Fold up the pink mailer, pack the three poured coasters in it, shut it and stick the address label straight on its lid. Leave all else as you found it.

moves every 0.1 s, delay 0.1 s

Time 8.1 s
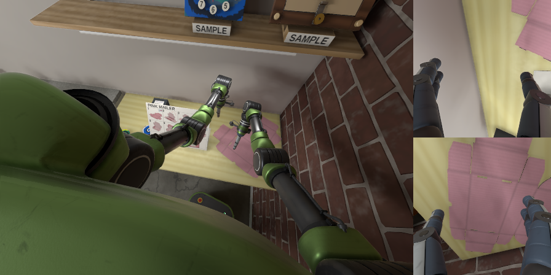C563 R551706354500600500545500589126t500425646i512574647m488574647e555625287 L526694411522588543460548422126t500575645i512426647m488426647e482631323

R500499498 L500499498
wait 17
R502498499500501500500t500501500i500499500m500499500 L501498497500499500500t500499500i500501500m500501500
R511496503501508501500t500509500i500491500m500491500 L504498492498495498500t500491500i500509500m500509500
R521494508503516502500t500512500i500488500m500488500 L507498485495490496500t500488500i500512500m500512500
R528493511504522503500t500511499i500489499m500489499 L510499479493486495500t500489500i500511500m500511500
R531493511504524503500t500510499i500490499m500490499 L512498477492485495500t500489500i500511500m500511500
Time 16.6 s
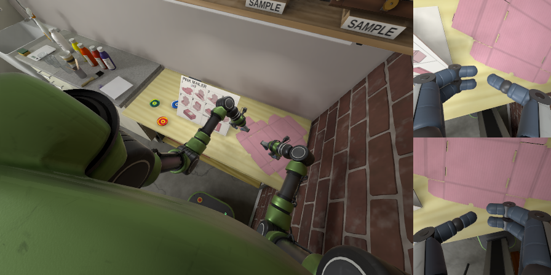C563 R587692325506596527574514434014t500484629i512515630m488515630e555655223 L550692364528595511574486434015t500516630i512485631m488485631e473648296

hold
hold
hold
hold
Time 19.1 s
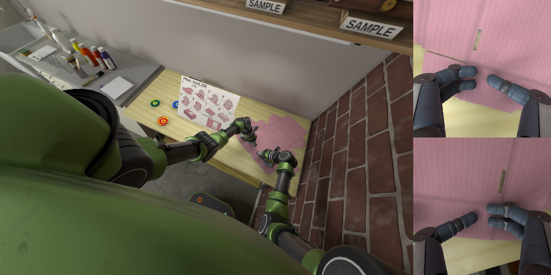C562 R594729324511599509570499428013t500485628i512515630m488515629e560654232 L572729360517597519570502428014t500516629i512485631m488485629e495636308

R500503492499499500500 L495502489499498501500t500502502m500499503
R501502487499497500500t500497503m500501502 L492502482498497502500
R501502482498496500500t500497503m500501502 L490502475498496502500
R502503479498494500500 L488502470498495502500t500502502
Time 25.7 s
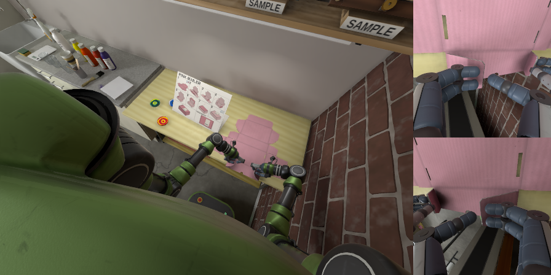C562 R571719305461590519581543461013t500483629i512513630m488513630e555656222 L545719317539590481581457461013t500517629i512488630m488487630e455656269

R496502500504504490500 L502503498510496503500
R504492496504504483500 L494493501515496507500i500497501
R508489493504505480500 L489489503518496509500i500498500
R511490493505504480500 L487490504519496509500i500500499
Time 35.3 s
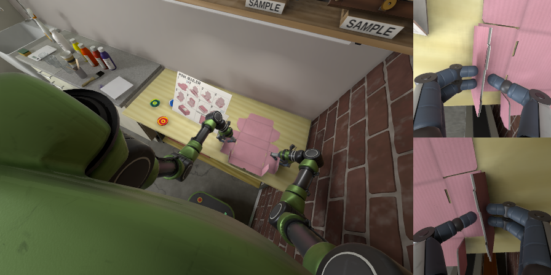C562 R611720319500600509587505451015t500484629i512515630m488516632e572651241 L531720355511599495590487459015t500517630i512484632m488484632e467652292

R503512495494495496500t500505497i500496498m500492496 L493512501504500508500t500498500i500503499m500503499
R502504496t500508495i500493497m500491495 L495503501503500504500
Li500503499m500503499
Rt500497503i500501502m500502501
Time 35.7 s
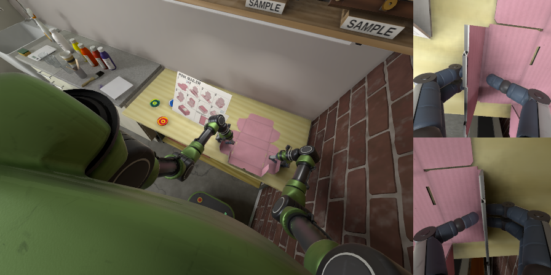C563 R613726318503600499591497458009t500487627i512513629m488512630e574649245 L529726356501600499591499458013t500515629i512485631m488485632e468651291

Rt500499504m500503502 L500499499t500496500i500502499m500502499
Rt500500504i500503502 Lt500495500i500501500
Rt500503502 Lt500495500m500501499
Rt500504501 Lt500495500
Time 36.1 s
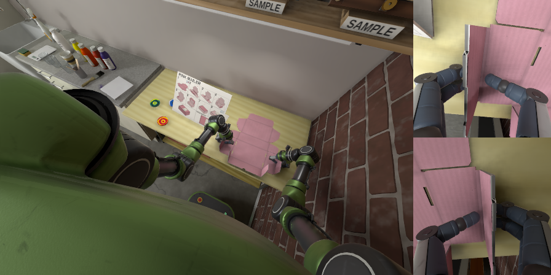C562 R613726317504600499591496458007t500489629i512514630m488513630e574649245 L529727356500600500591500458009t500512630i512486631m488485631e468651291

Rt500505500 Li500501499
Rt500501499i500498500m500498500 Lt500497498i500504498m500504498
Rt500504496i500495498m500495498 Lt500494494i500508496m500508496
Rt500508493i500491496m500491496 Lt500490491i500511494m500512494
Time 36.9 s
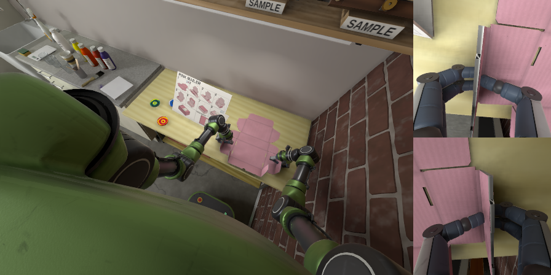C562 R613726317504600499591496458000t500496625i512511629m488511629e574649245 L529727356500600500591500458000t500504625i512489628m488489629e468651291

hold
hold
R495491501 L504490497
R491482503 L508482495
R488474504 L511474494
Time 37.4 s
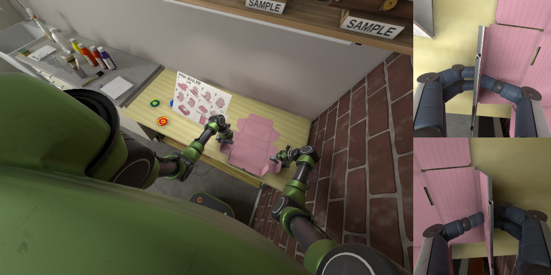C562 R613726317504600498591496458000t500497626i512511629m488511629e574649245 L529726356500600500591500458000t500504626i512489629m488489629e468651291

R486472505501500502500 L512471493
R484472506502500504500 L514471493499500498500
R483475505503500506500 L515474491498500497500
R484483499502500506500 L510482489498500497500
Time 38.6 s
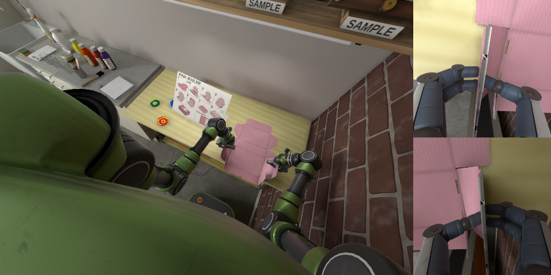C562 R600713307499600501591502458000t500496626i512511629m488511629e564654232 L528713341503600499590497457000t500504626i512489629m488489629e461655279

R482490498503501507500 L509490486497500494500
R479488505504500509500 L517488488496500492500
R478489508504500509500t500507495i500492496m500492496 L519489489496500492500t500494496i500508496m500508496
R487494504503500507500t500502499i500497499m500497499 L511494493497500494500t500498499i500503499m500503499
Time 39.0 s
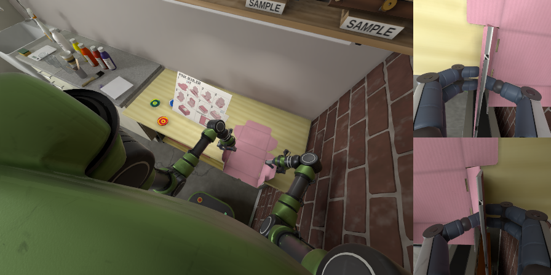C562 R595710306492600504590509458000t500496626i512511629m488511629e561655229 L531710336508600496590491457000t500504626i512489629m488489629e459655276

R497499499t500499500i500501500m500501500 L500499498t500501500i500499500m500499500
R506503495t500498500i500502500m500502500 L492502502t500502500i500498500m500498500
R511505493t500500499i500501500m500501500 L487504504t500500499i500499500m500500499
R514506492t500499499i500501500m500501500 L484506506t500500499i500499500m500499500
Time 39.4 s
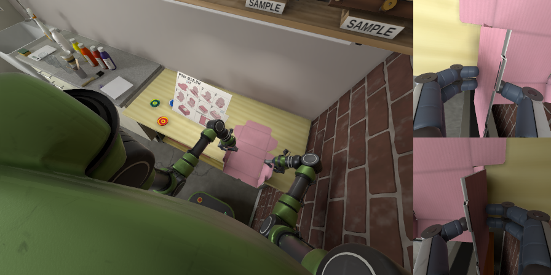C562 R594710306487599506590514458002t500494627i512514630m488513630e561655229 L532710336512599494590487458003t500506627i512487629m488486630e459655276

R517507491t500495500i500504500m500504500 L482507507t500504500i500496500m500496500
R519509490t500486501i500509500m500509500 L480509508t500514501i500490500m500491500
R521510493t500488502 L481510511t500513502i500492501m500492501
R523508507t500492502i500505501m500505501 L490508523t500509502m500495501
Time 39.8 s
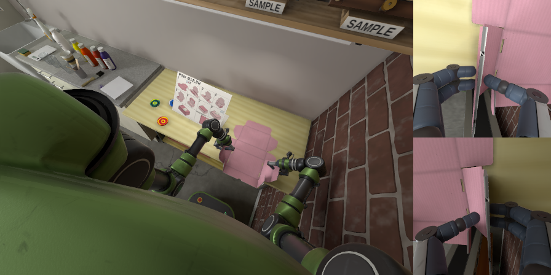C562 R600712303487599506589514458016t500485628i512519630m488519630e563654230 L526712338513599494590486458016t500514627i512481630m488481630e458655275

R526505525i500501501m500501501 L502505537i500500501
R528502543i500497501m500498501 L514502549i500502500m500501500
R528502553i500497500 L521502555m500503500
R524506549m500498500 L521507550i500502500
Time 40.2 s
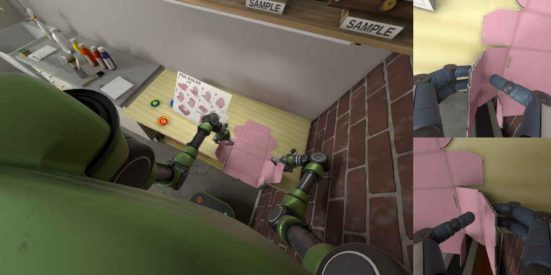C562 R608714312487599506589514458023t500480629i512521631m488521631e571652237 L527715350513599494590486458024t500520629i512479630m488478631e462654284

R517513539t500503501i500496500m500496500 L517513539t500497500i500504500m500504500
R509521522t500502499i500498499m500498499 L510521522t500499500i500501500m500501500
R504525509t500507497i500495498m500495498 L504525509t500494497i500504498m500504498
R500520501t500502499i500499499m500498499 L500520501t500499500i500501500m500502500
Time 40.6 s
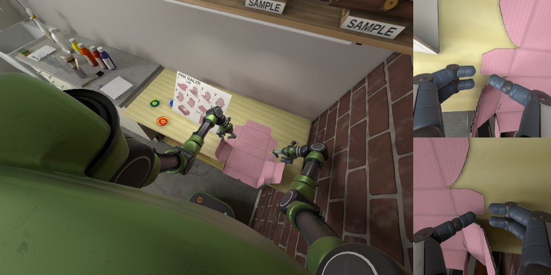C563 R614719323487599506589514458018t500483629i512517630m488518630e580645249 L532720362512599493590486458019t500518629i512482630m488482630e469649297

Rt500505498i500496499m500496499 L499511499t500494497i500505498m500505498
Rt500499501i500500501m500500501 Lt500500501i500500501m500500501
Rt500498502 Lt500496498i500504499m500503499
Lt500503502i500499501m500499501
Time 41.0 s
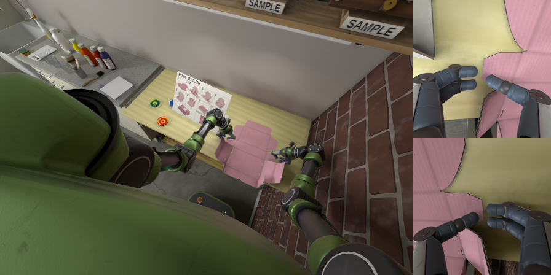C562 R614724324487599506589514458012t500486628i512515630m488515630e582644252 L532724363512599494590486458012t500514627i512485629m488485630e470648299

hold
R497505498501500501500 L501505498500500499500m500499501
R494515496501501502500 L504516496499501497500t500501501
R491520495502502503500 L506520495499502497500
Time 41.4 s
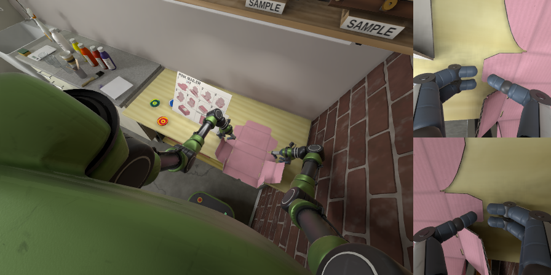C563 R614725324487599506589515458014t500484629i512516630m488515630e582644252 L533725362513599494590486458015t500517629i512485630m488485630e470648299

R490515498 L508515495
R491507501 L508506495
R491501503 L508501495500500499500
R492498502 L506498495i500500501
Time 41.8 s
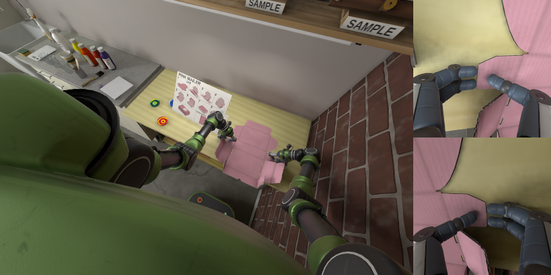C563 R611729324484598508588518456014t500484629i512516630m488515630e582644252 L535729361515599493588484456015t500517629i512484630m488485630e472647301

R493494501 L504494497
R493486501500500501500i500499500 L504486496499500499500
R491474503501500503500i500497500 L507475495499500498500
R487466505502500504500m500496499 L511467493498500495500i500504499m500504499
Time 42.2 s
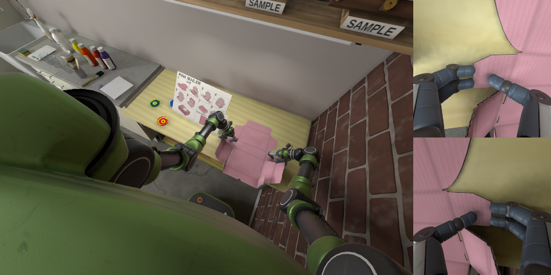C563 R610727324484598508588518456018t500484629i512519632m488519632e581645251 L537727360516599493588483457019t500517629i512481632m488481632e472647301

R480465508503500507500i500494498m500494498 L517465489497500493500i500506498m500506498
R473469510504499509500i500493497m500493497 L524468487496500491500i500507497m500508497
R468476513505499511500i500492497m500492497 L530475484494501490500i500508497
R465487515505499512500i500493498m500493498 L533487482494501489500i500507498m500507498
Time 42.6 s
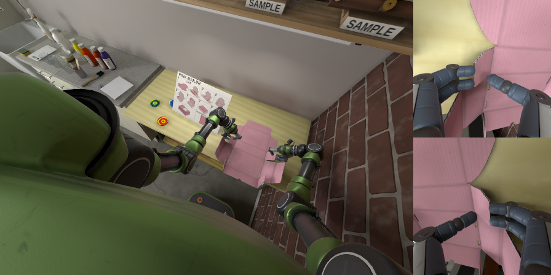C562 R605715328478597512587525457015t500484629i512517630m488517630e579646249 L543715358523597490587475457016t500517629i512483630m488483630e472649299

R463498516506500513500i500496500m500496500 L535498482493500488500m500504500
R463508516505500512500i500499501 L534509482494500489500i500501501
R464516516504500509500i500502503m500502503 L534516482495500491500i500498503m500498503
R467522515503500507500i500504503m500504503 L531523484497500493500i500496503m500496503
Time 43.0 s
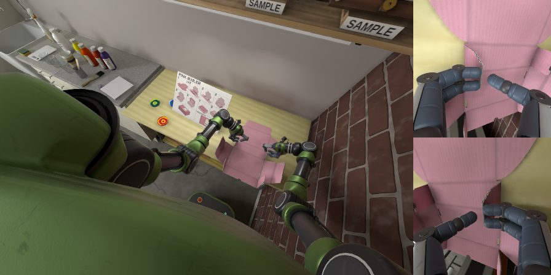C562 R593714333465592517583539459009t500484629i512510628m488510628e577647250 L554715352534592483583462459010t500517629i512489628m488490628e474648299

R472526513504500507500i500504502m500504502 L527526486497500493500i500496501m500496502
R480521508501500503500 L518521490498500497500i500496501
R492507502495499496500i500503501 L506507495499501506500m500497501
R503494497489498489500m500502500 L495494500501502515500
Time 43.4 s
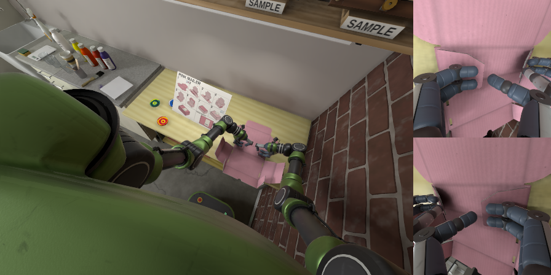C563 R584722337460589519580545460013t500484629i512514631m488514631e576645253 L562722348539590480581456460014t500517629i512485630m488486630e478645302

R510487493485497486500i500502501m500501500 L488487504502503520500
R516488490484497486500 L482488507502503521500
R520491489484497489500 L478491510500502519500
R525495487486498493500i500501500 L473495512497502516500
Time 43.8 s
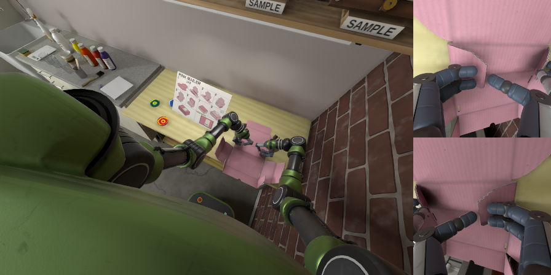C562 R588719335473596503587526457014t500484629i512516631m488515631e575645255 L558719349519596480587474457015t500517629i512485630m488484631e481644303

R528498486488498498500 L471498513494502511500
R523500487492499501500 L474500511494502506500
R514499491495499501500i500499499 L484499506496501503500
hold
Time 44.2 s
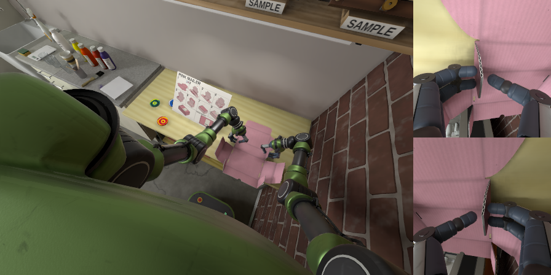C563 R596719330475596490588518456015t500484629i512516631m488515631e579641259 L549719353507597475588482457015t500517629i512484631m488484631e482642307

hold
Rt500505500i500495500m500495500 Lt500495500i500505500m500505500
L499499499
Rt500505500i500495500m500495500 Lt500495500i500505500m500506499
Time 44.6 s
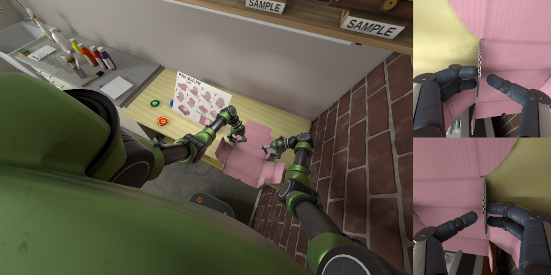C563 R597719330475596489588517456010t500486630i512514631m488513631e580641260 L548719354506596474588483457011t500514629i512486631m488486631e482641308

Rt500505500i500495500m500495500 Lt500495501i500505500m500506500
Rt500505500i500495500m500495500 Lt500495500i500505500m500505500
Rt500505500i500495500m500495500 Lt500495500i500505500m500505500
Rt500502498i500498498m500498498 Lt500497498i500502498m500502498
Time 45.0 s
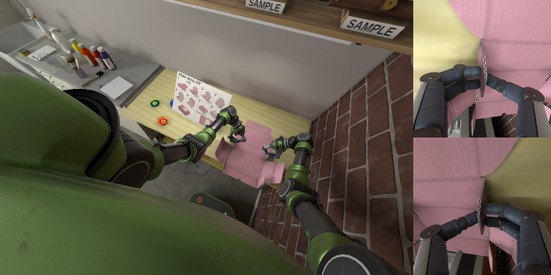C563 R597719330476596489588517456001t500491630i512509631m488508631e580641259 L548719353506596474588483457001t500509630i512491631m488492631e482641308

Rt500508493i500494495m500494495 Lt500492494i500506496m500506496
Rt500513489i500490493m500490493 Lt500488490i500510493m500510493
Rt500513490i500489493m500489493 Lt500487489i500511493m500511493
Lt500487490i500512493m500512493
hold
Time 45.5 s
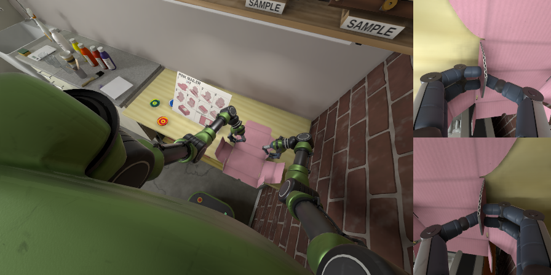C563 R597719329476596489588517456000t500492628i512509630m488508630e580641259 L548719354506596474589483457000t500508629i512491630m488492631e482641308

hold
R497499497506501497500 L499499496506499497500
R496499495512502493500 L498498494513498495500
R495498492517503490500 L497498491518497493500
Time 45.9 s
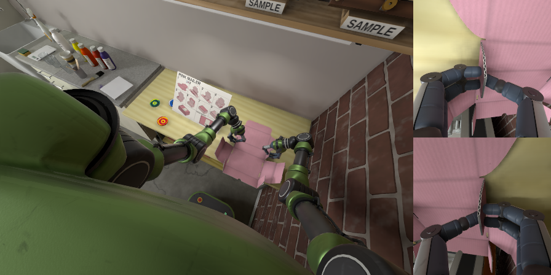C563 R597719329477597490588517456000t500492628i512509630m488508630e579641258 L548719354506597475589484457000t500507628i512492630m488492630e481642307

R494496491519503488500 L496497489520497493500
R494497490519503488500 L496497489521497493500
R494498491518503487500 L496498490522497494500
R494499491518503487500 L496499490522497494500
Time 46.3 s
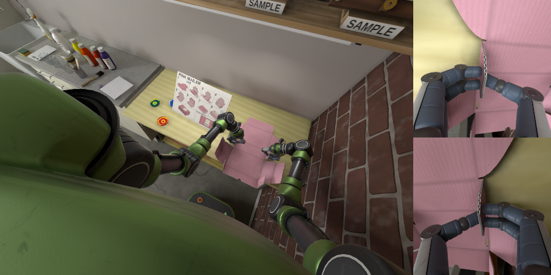C562 R597718328489599509589514456000t500493628i512508630m488508630e570650245 L547718352513599496589487456000t500507628i512492631m488492630e473650294

R493500490517502486500 L495500489522498495500
R492501487517502485500 L494502486522498495500
R490503484517502485500 L492504482522498496500
R488507478516501485500 L489507476522499497500
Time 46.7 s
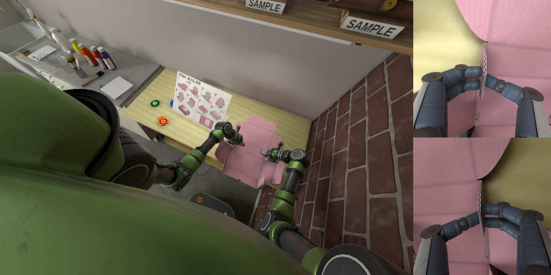C562 R595718325505596527590508456000t500493628i512508630m488508629e561654231 L546718350518596521589493456000t500507628i512493630m488492630e465654281

R486512472515501485500 L486512471521499498500t500488492
R485520469511500486500t500511493m500489495 L485520469518500499500
R484527470507500488500 L484527471514500501500
R483525482504500492500 L484526482
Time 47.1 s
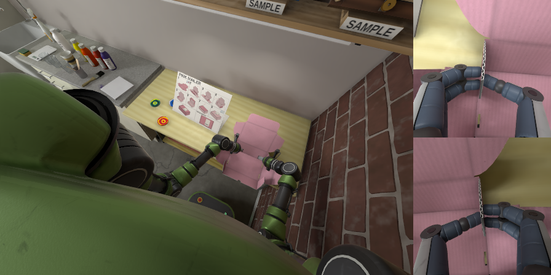C562 R593719319522588543590500456000t500494626i512508628m488508630e551656216 L543719344521588544590501456000t500506627i512492629m488492630e455656269

R482518497 L483519497
R480510510 L481511510500501501500
R475507518499500501500 L475507518i500510497m500514491
R468505522 L469506523499501501500
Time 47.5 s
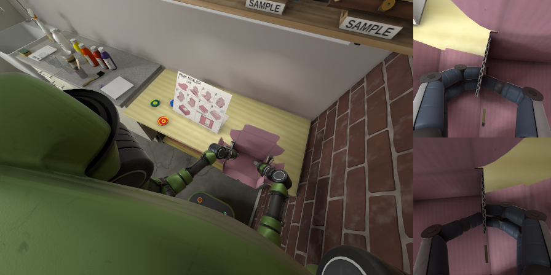C562 R588724317529584547589495455000t500495625i512511629m488509631e547655210 L538724341520584551590505456000t500505625i512492628m488491632e449656265

R462504525499501501500i500487495m500488492 L464505527
R459504527 L461504529499501501500
R458504528 L460504529t500490495m500514489
R461504526499500501500 L463504527
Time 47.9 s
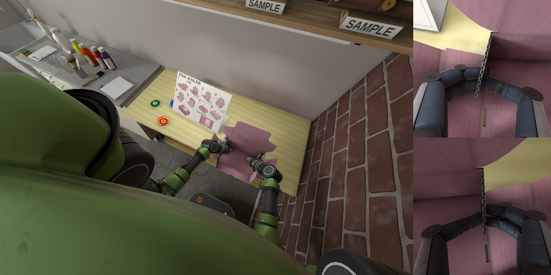C562 R577724324529584546588495454000t500495625i512511629m488509631e550655211 L528724349520584550589506455000t500505625i512492628m488491632e449655263

R466503523 L468504524499501500500
R472503519 L474504520
R478503514 L479504516
R485504509 L486504510
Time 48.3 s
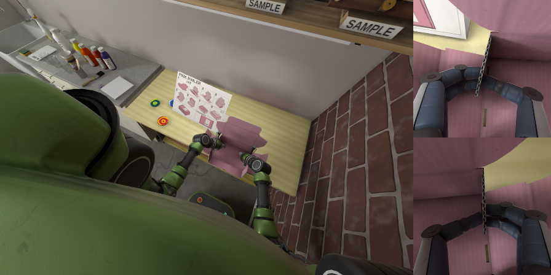C562 R566724332530584546588494453000t500495625i512511629m488509631e552656215 L517724357521584550588505454000t500505626i512492629m488491632e451656263

Rt500509496m500487491 L492504504498500501500
Lt500491495i500509497m500515488
hold
R498504500
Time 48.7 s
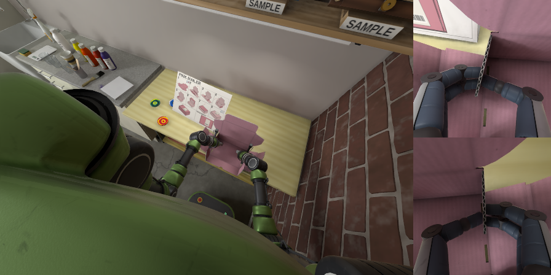C562 R563724334529584546588495453000t500495626i512511629m488509631e552656217 L514724360521584550588505453000t500505626i512493629m488491632e452656264

hold
R498503500t500504498i500493498m500493496 L499505499t500492497i500507498m500514489
R498502500t500500499i500499500m500499500 Lt500494498m500513490
R499500500t500499500i500501500m500501500 L499506499t500494499i500506499
R499499500t500498500i500503500m500503499 Lt500495499i500505500m500512490
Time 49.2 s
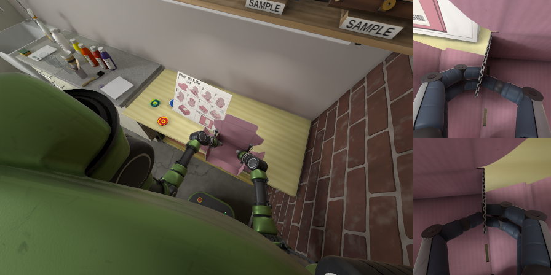C562 R563724334529584546588495453000t500494626i512511629m488509632e552656217 L514724360521584550588506453000t500506626i512493629m488491632e452656264

R500497500t500499500i500501500m500501499
R500496500t500498500i500501500m500502499 Li500504500
R499489498498500503500t500497500i500503500m500503500 Lt500496499
R498478496495500509500 Lt500496500
